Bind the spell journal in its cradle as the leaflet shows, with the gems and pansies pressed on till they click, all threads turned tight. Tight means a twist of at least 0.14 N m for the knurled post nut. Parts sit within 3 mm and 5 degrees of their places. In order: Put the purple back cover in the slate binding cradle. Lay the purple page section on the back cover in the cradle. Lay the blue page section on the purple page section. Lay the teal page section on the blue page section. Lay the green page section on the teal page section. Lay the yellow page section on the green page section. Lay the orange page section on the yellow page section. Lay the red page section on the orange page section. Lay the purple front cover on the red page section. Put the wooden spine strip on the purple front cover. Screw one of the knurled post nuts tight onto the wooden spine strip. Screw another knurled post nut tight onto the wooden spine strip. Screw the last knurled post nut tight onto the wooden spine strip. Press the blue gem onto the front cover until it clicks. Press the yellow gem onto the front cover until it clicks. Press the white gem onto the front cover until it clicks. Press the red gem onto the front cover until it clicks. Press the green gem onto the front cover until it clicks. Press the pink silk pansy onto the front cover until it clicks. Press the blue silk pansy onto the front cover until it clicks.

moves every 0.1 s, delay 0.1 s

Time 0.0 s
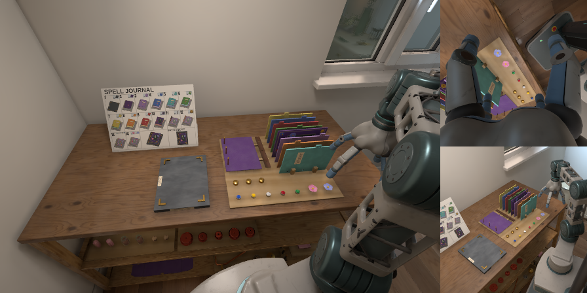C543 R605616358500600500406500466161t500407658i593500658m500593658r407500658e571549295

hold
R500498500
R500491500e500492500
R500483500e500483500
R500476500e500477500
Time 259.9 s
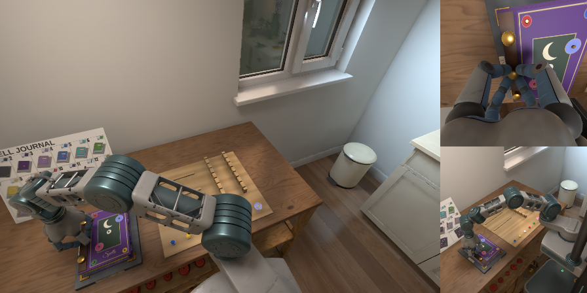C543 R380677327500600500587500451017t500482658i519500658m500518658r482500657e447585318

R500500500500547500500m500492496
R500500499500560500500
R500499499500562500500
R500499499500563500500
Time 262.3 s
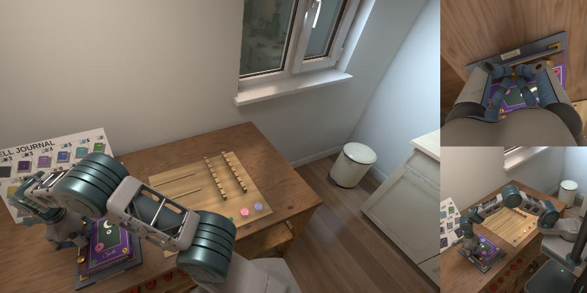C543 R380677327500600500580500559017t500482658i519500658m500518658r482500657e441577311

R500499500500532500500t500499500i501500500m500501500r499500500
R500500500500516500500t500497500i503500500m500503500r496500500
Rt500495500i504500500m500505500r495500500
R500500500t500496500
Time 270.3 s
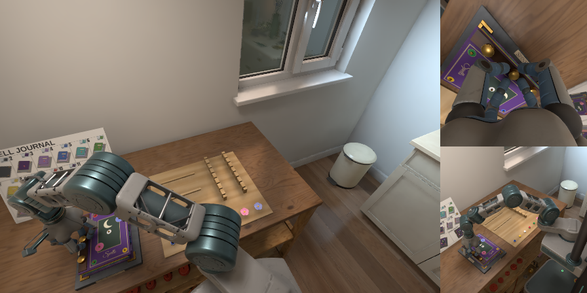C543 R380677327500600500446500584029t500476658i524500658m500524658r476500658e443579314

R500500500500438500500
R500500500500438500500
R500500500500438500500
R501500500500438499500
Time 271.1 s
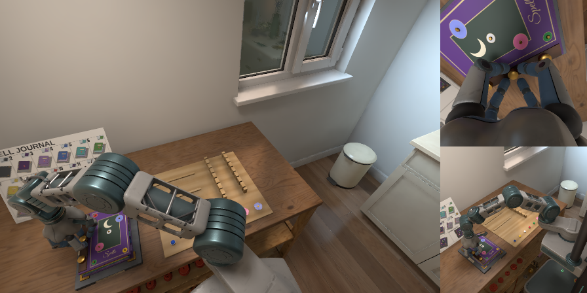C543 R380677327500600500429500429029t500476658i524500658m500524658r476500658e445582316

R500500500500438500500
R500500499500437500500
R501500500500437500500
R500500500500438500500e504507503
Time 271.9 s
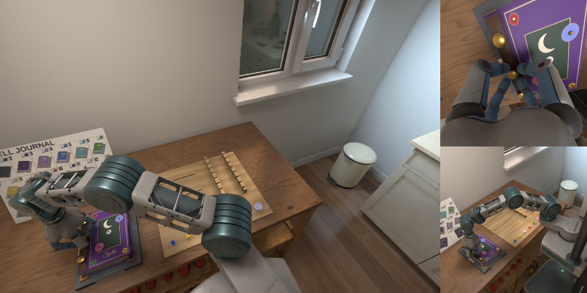C543 R380677327500600500580500440024t500479658i522500658m500521658r478500658e447585318

Rt500500499i499500500m500494500r505500500
Rm500499499r505500500
Rt500504498i497500498m500497498r502500499
Rt500513495i484500492m500486492r512500493
R500500500500504500500t500520491i473500485m500474485r523500486
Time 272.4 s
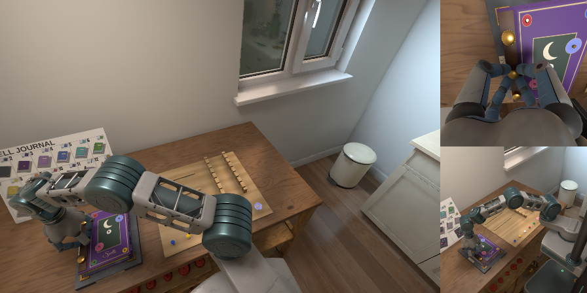C543 R380677327500600500588500452019t500480658i520500658m500518658r482500658e447586318

R500499500500524500500t500523487i467500479m500467478r531500479
R500499500500545500500r530500480
R500499500500557500500m500468479
R500500500500559500500
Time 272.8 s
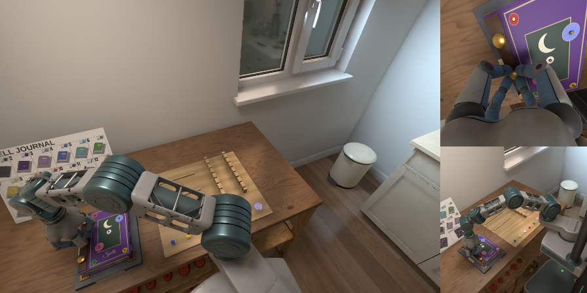C543 R380677327500600500560500420015t500483657i518500657m500517657r484500657e446585317

R501500500500560500500
R501500499500560500500
R501500499500559500500
R501500499500559500500
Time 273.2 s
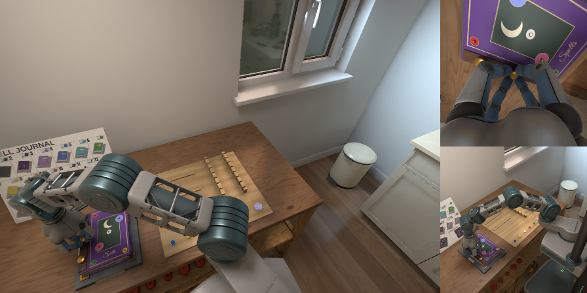C543 R380677327499600500479500402015t500483657i518500657m500516657r484500657e446583316

R501500499500559499500
R501500499499560499500
R501500499499560500500
R501500499500559500500e499499499
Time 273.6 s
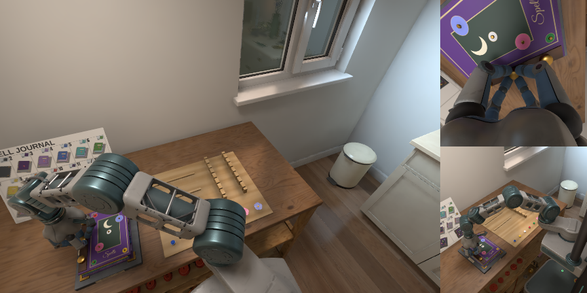C543 R380677327500600501418501443015t500483657i518500657m500517657r484500657e445582316

R501500499500559500500
R501500498500559500500
R501500498499559500500
R500500498499559500500
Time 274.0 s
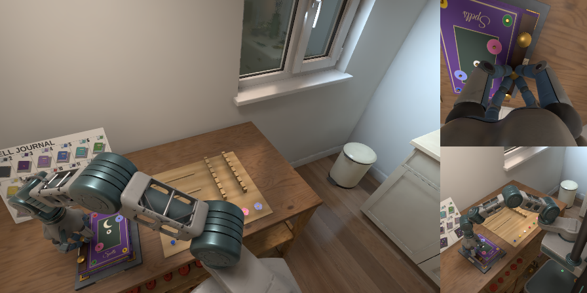C543 R380677327500600501403500524015t500483657i518500657m500517657r484500657e444581315

R500500498500559500500
R500500498500560500500
R500500498500560500500
R500500498500559500500
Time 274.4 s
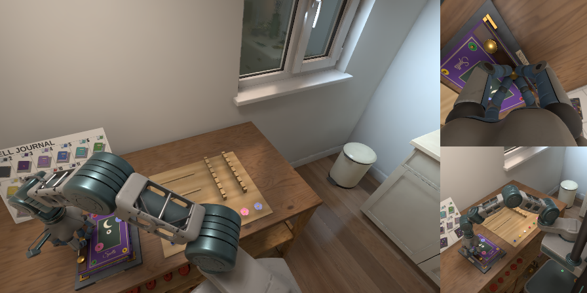C543 R380677327500600500455500589015t500483657i518500657m500517657r484500657e443579314

R500500498500559500500
R500500499500559501500
R500500499500559501500
R499499499500559500500
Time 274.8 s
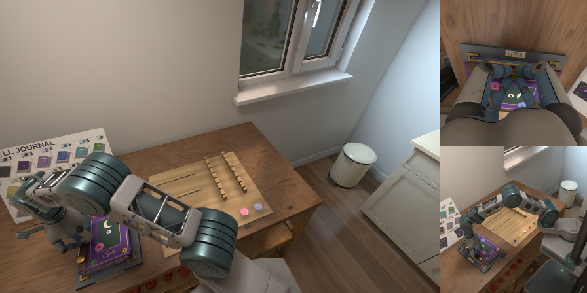C543 R380677327500600500547500588015t500483657i518500657m500517657r484500657e442577312

R499500499500559500500
R499500499500556500500
R500500499500536500500
R500500499500514500500
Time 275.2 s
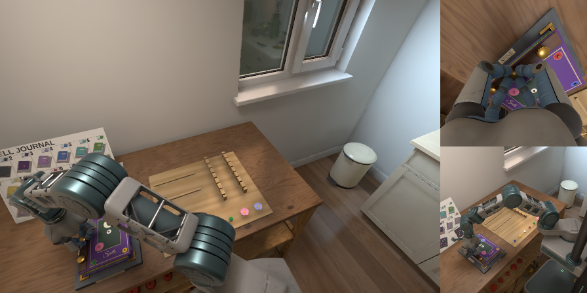C543 R380677327500600500596500528015t500483657i518500657m500517657r484500657e441577310

hold
Rt500521489m501468478r528500481
R500504500500500500500t500514492i475500484m500475483r520500486
Ri476500484m500475483r521500485
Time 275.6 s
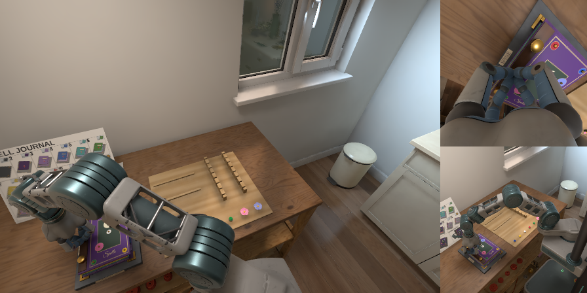C543 R380676327499600500597501523004t500488654i512500655m500511655r490500654e441576310

Rt500515491i475500483m500474482r522500484
R500503500t500513493i477500486m500477485r520500487
R500500500t500504498i489500494m500490494r508500495
R500498500t500491502i506500501m500508501r491500502
Rt500487503i512500503m500514503r485500504
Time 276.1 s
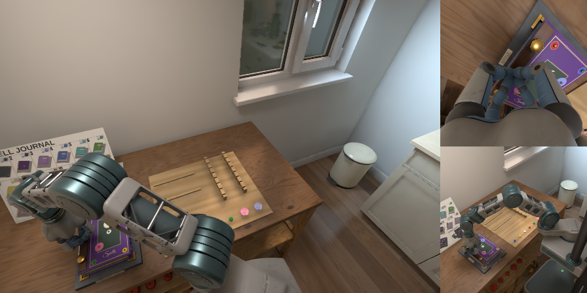C543 R380676327500600500597500523006t500487654i513500655m500512655r489500653e442576310

Ri514500503
Ri510500502m500509502
Ri504500501
hold
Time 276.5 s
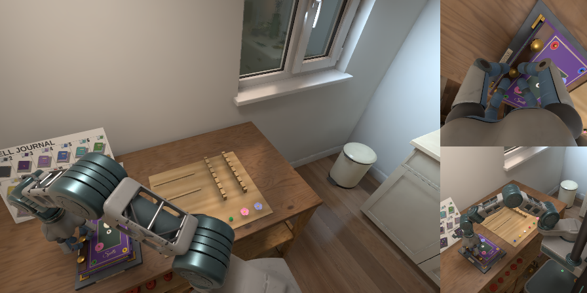C543 R380676327500600500597500523031t500475657i526500658m500525658r475500657e442576310

R500500500
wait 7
R500503501500479500500t500502499i495500498m500496498r504500498
R500506501500458500500t500505498i491500497m500491497r508500497
R500505501500449500500t500502500i496500499m500497499r503500499
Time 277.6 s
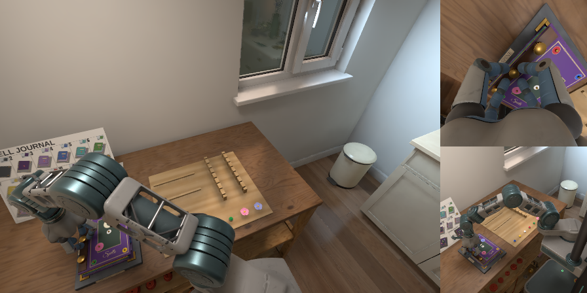C543 R380676327500600500591500541028t500476657i523500657m500524657r477500657e441576310

R500501500500448500500t500504499i494500498m500494498r506500498e503505507
R500500500500447500500t500497501i504500502m500504502r496500502
R500500500500447500500
R500500499500448500500t500497501i505500502m500505502r495500502
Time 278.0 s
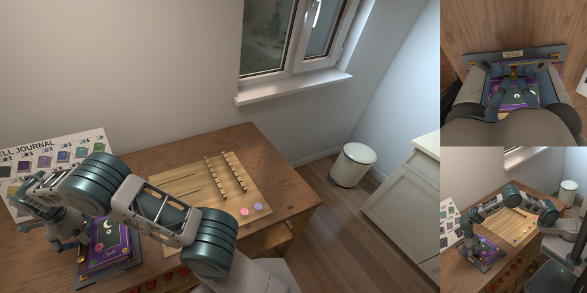C543 R380677327500600500529500596025t500477657i522500657m500522657r479500657e442578313

R500500499500448500500m500502501
R501500501500448500500i501500500
R500500501500448500500
R500500500500448500500
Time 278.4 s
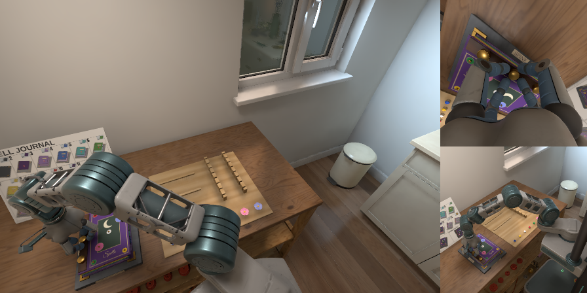C543 R380677327500600500465500594029t500476657i524500658m500524658r476500657e443579313

R500500500500451500500
R500501500500468500500
R500502500t500504500i495500500m500495500r505500500
R500502500
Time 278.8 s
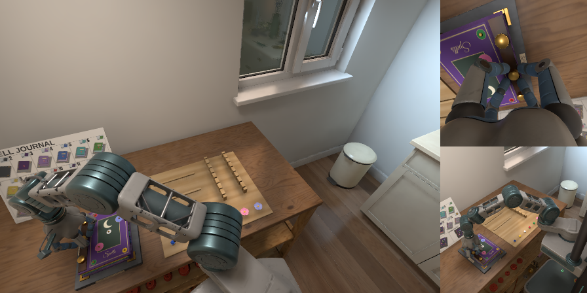C543 R380678327500600500420500560027t500477657i523500658m500523658r477500657e443580314

Rt500505500i495500500m500495500r505500500
Rt500505500i495500500m500495500r505500500
Rt500500501i495500500m500495500r500500499
Rt500504498i493500497m500493497r507500497
Rt500513492i480500488m500479488r521500488
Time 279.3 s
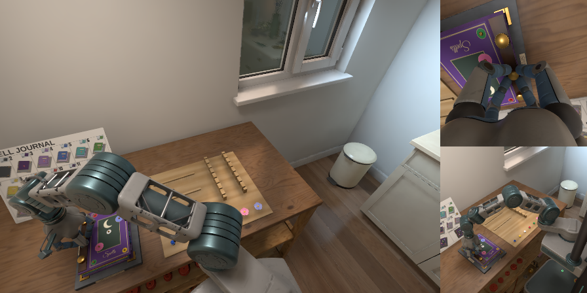C543 R380677327500600500420500561019t500481658i518500658m500519658r480500658e443580314

Rt500522486i468500477m500468477r534500478
R501501500499503499500t500524485i465500474m500465474r537500474
R501501500499519499500i466500475m500465475r536500475
R501500500500537500500
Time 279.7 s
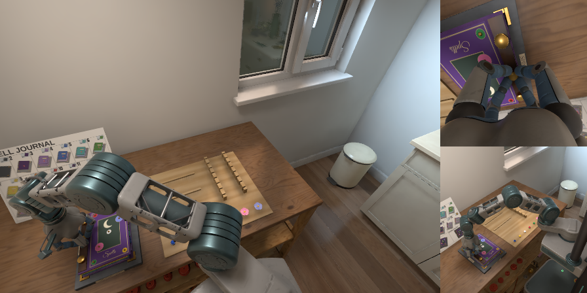C543 R380678327500600500421500562015t500483656i516500657m500517657r482500657e443580315

R501500500500547500500m500466476
R501500500500549500500
R501500499500549500500
R501500499500546500500
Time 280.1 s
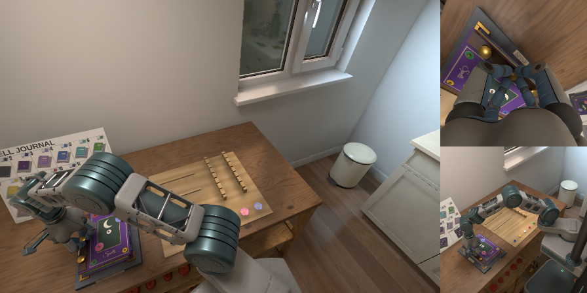C543 R380678327500600500477500597015t500483656i516500657m500517657r482500657e442579313

R501500499499531500500
hold
hold
hold
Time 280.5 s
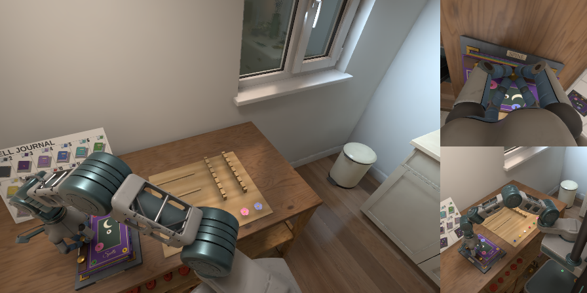C543 R380678327500600500512500599015t500483656i516500657m500517657r482500657e442579313

Rt500512494i481500490m500481490r519500490
Rt500499500i499500500m500499500r499500500
Rt500498500i502500500m500502500r498500500
Rt500498500i502500500m500502500r498500500
Ri501500499
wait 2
R500499500t500501500
R500498500t500498500i502500500m500503500r497500500
Rm500504499
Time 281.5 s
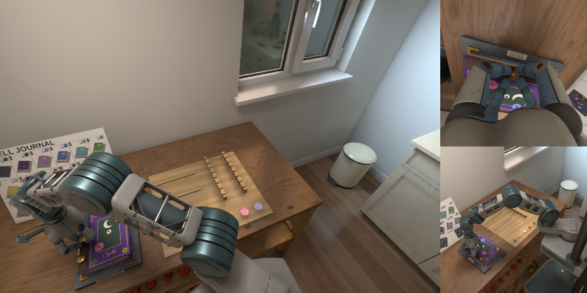C543 R380678327500600499512501599021t500480656i520500657m500520657r480500657e442578313

Rm500503499
Rt500498500i503500500m500502500r498500500
Rt500498501i503500500m500502501
Rt500498501i503500500
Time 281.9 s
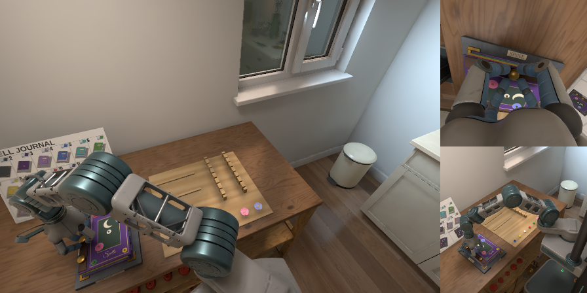C543 R380677327500600499512501599028t500477657i523500657m500524657r476500657e442578313

Rt500498501r499500500
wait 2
R500500500500483500500t500501500i499500500m500499500r501500500
R500500500500465500500t500501500
R501500500500457500500
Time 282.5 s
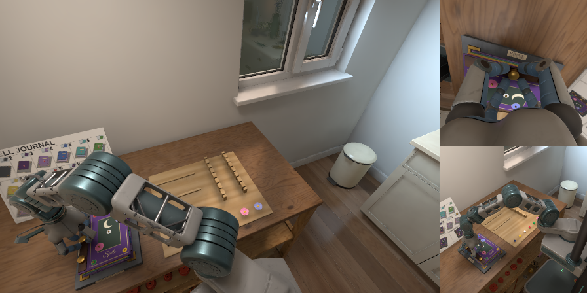C543 R380677327500600499504501600030t500476658i525500657m500524657r476500657e442578313

R501500500500459500500
R500501500500474500500
R500502500500490500500
R500502500
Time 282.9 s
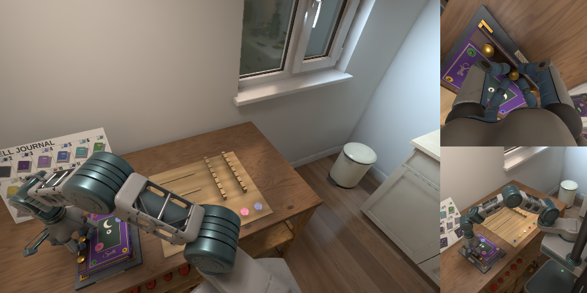C543 R380678327500600499452501588028t500477657i524500657m500523657r477500657e443579314

hold
Rt500505500i496500500m500496500r504500500
hold
Rt500505500i496500500m500496500r504500500
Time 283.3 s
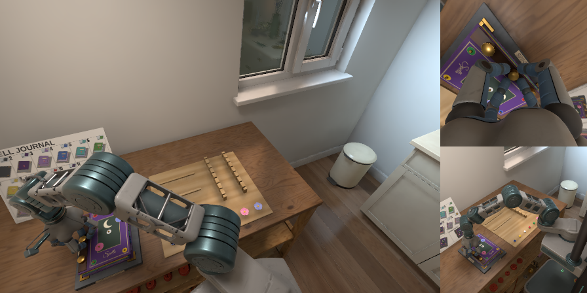C543 R380678327500600499452501588022t500480658i521500657m500521657r479500657e443579314

Rt500505500i496500500m500495500r505500500
Rt500501500i496500500m500500501r499500500
Ri496500500r499500500
Rt500506497i494500497m500492496r509500496
Rt500516492i480500488m500478488r523500488
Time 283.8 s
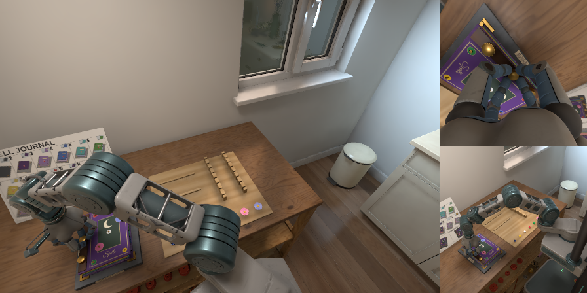C543 R380677327500600500452500588020t500481658i518500658m500520658r479500658e443579314

Rt500524486i468500478m500466478r535500478
Rt500525485i466500476m500463475r537500475
R501501501500502500500t500524485
R501501501500512500500m500464475
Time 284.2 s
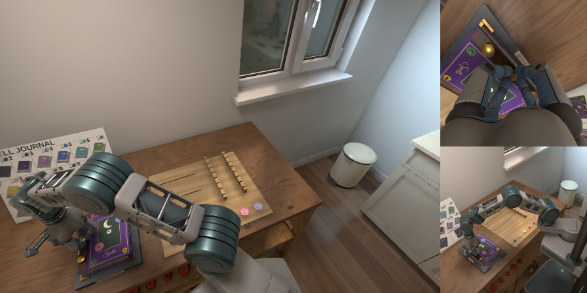C543 R380678327500600500453500588015t500484657i516500656m500518657r482500657e443579314

R501501501500520500500
R501501501500517499500
hold
hold
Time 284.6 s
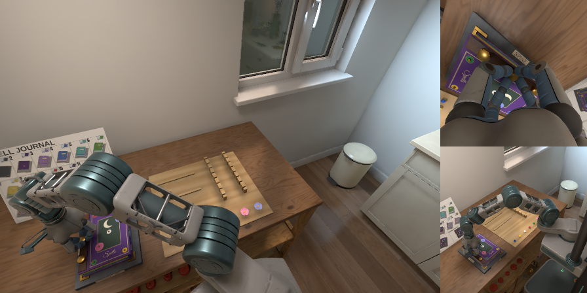C543 R380678327500600500470500596015t500484657i516500656m500518657r482500657e442579313

hold
Rt500512494i482500490m500481490r519500490
Rt500499500i499500500m500499500r499500500
Rt500498500i502500500m500502500r498500500
Rt500497500i503500500m500504500r497500500
Ri502500499
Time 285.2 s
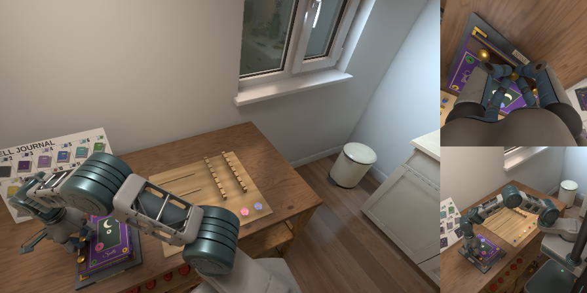C543 R380678327501600500471500596020t500482657i519500657m500520657r480500657e442579313

Rm500502500
Rt500499500m500502500
hold
R500500500t500499500
R500498500m500502501
R500497500t500494500i503500500m500506501r497500500
Rt500495501i504500501m500503501
